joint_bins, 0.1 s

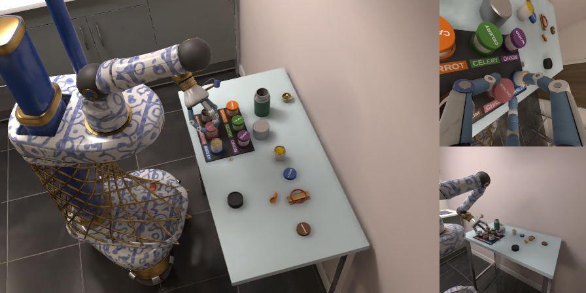R joints 2 66 52 137 75 -96 57, 390 85 808, 55 -52 -66, -37 -85 37, 47, tips 0 -32 147, 26 15 146, -28 17 147. Torso joints 524. Camera 634 -973 2139, -12 58 -80, 99 13 -6

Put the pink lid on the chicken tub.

128 129 127 128 127 128 128 76 128 128 128 128 128 128 128 128 128 128
